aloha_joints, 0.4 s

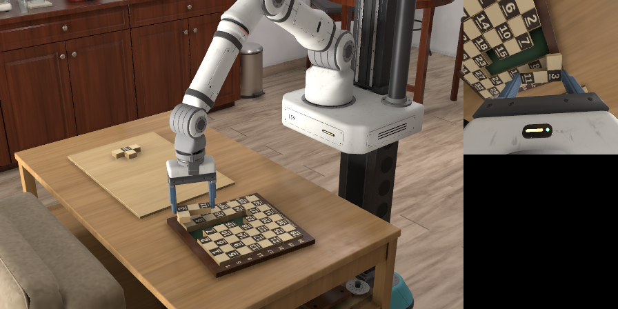R joints -14 52 84 0 44 -52, 664 146 61, -1 0 -100, 91 -41 0, 82. Torso joints 562. Base. Camera 1390 1277 835, -54 -72 -43, -80 60 -2
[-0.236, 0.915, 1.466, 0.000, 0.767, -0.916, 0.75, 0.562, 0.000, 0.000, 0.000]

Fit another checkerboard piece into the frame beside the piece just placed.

[-0.302, 0.952, 1.428, 0.007, 0.763, -1.123, 0.66, 0.562, 0.000, 0.000, 0.000]
